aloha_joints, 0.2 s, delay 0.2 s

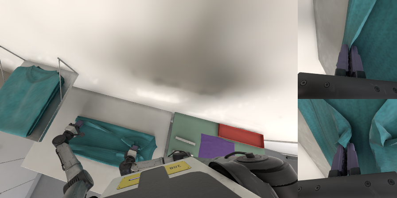R joints -6 -7 -84 81 -37 -101 21, 117 118 34, 48 -27 -83, -73 40 -56, 5. L joints -4 21 30 66 79 -61 2, 403 508 29, 71 -39 -59, -52 28 -81, 4. Torso joints 492. Base. Head -14 72. Camera 210 -12 852, 30 -7 -95, -23 -97 0
[-0.078, 0.375, 0.519, 1.160, 1.375, -1.063, 0.033, 0.04, -0.099, -0.122, -1.473, 1.414, -0.653, -1.762, 0.367, 0.05, 0.492, 0.000, 0.000, 0.000, -0.236, 1.257]

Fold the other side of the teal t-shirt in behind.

[-0.083, 0.375, 0.519, 1.176, 1.372, -1.065, 0.047, 0.18, -0.109, -0.136, -1.485, 1.395, -0.669, -1.765, 0.382, 0.20, 0.492, 0.000, 0.000, 0.000, -0.236, 1.447]
